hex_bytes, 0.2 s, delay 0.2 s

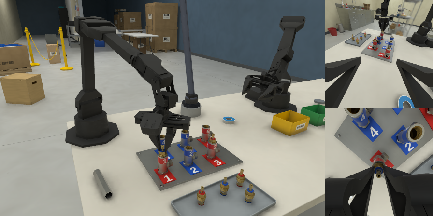R 2 350 556, 1 100 0, 96 -1 -28, 16. L 349 281 826, -70 37 -61, -67 -6 74, 66. Camera 440, 0 37 93, 100 0 0

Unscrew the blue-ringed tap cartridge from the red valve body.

8008008007FF800283D38800800800800800800000
